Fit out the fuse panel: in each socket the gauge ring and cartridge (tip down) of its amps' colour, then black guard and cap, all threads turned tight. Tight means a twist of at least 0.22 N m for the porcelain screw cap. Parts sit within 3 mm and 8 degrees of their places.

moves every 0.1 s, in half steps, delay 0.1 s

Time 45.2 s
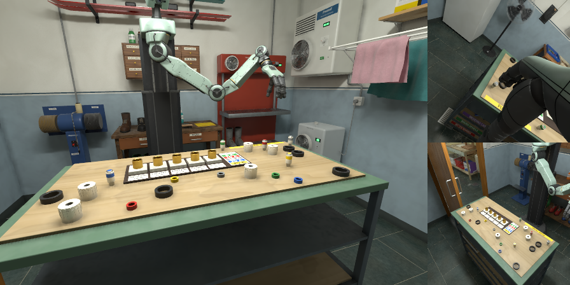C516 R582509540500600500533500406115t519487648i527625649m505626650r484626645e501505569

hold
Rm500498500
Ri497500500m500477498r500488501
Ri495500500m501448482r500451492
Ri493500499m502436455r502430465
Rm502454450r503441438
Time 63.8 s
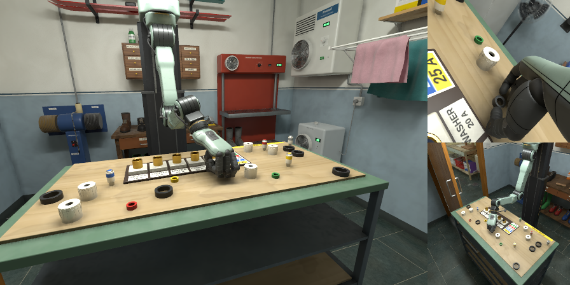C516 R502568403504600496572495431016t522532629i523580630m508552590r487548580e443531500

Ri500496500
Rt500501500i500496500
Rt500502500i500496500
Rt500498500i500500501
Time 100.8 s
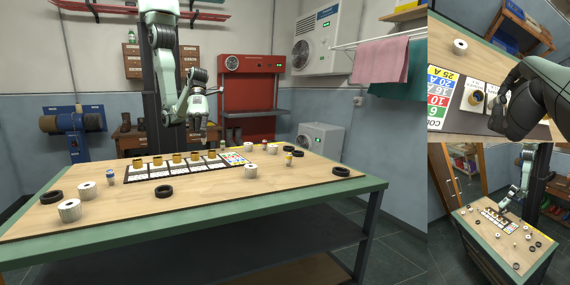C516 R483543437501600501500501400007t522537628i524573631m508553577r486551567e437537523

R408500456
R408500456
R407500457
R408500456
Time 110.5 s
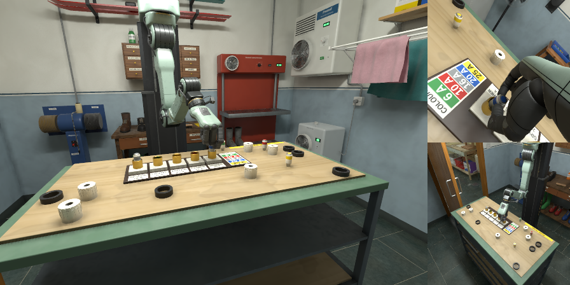C516 R493554434500600500554500416008t522537628i524573631m508554576r486551568e436536522

R500508500
hold
hold
R498502499500498500500t501502499i501497499
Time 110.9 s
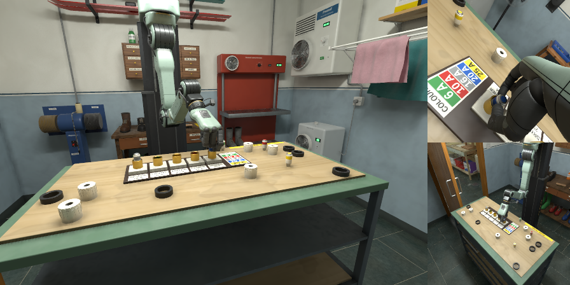C516 R493555434500600500554500416008t522537628i524573631m508554576r486551568e436537523

R498502499500496500500t500500499i500499500
R500502500500496500500t500499500i500501500
R500502500500496500500
R500500500500496500500t500499500i500501500
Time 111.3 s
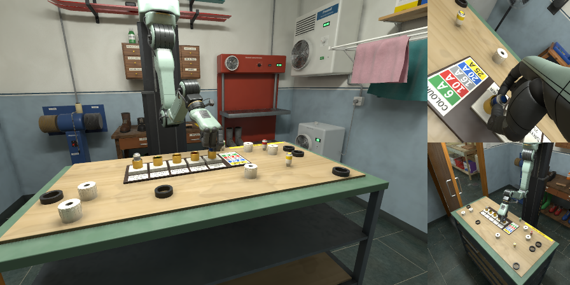C516 R493555433500600500556500417009t523536628i524574631m508554576r486551568e436537523

R502498501500496500500t500498500i500501500
R507488504t500494501i499505500m500500501r500500501
R516476509t499491501i498511499m500499506r500498505
R538472522500496500500t499492500i498511499m500499507r500499506
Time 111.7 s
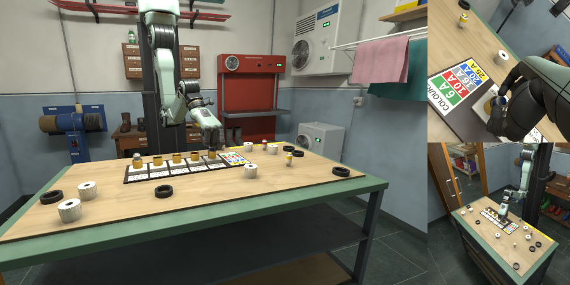C516 R494554434500600500558500419015t523531629i523577631m508554576r486551568e436537523

R560474535500492500500t500496500i499507500m500500507r500499506
R572482544500482500500t501500499i500502500m500500507r500499506
R577492547500472500500t500501500m500499506r500499505
R577498547501468498500t500501500r500499504
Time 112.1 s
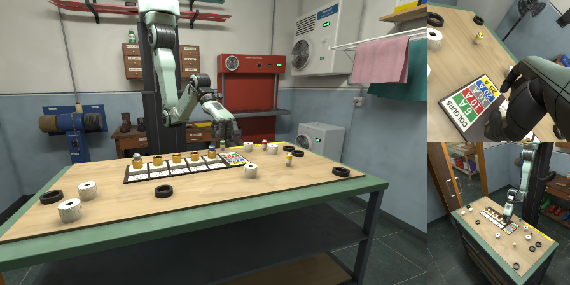C516 R508549442500600499566500425025t523526629i522586630m508553586r487549576e439536521

R573500545503466499500m500499502
R572500544503466499500
R573500545501466498500m500500501
R573500545501466498500
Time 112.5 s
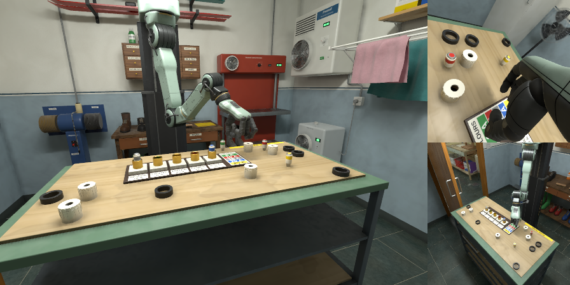C516 R524549452499600500583501444023t522527629i522586630m508552589r487548579e444535518

R573500545501468498500
R575502546501468498500
R577504547501470498500
R572506544501478498500
